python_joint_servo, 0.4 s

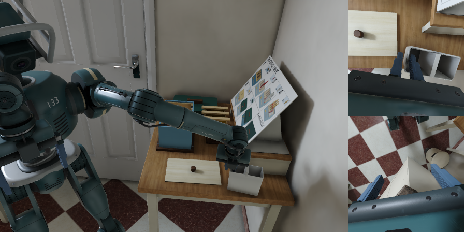R joints 124 27 -88 106 -56 98 -98, 347 -63 344, 0 0 -100, 0 100 0, 110. L joints 105 -1 126 67 37 59 79, 488 515 96, -18 29 -94, 84 55 0, 16. Torso joints 364. Base. Camera 844 -97 762, -62 56 -54, 66 75 1
right.servo_j([2.158, 0.475, -1.530, 1.841, -0.979, 1.715, -1.719])
right.gripper.move(0.110)
left.servo_j([1.838, -0.013, 2.207, 1.173, 0.654, 1.033, 1.379])
left.gripper.move(0.016)
torso.move(0.364)
base.move(0.000, 0.000, 0.000)

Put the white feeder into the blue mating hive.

right.servo_j([2.157, 0.475, -1.531, 1.844, -0.980, 1.714, -1.718])
left.servo_j([1.886, 0.000, 2.207, 1.148, 0.606, 1.080, 1.391])
left.gripper.move(0.030)
torso.move(0.365)
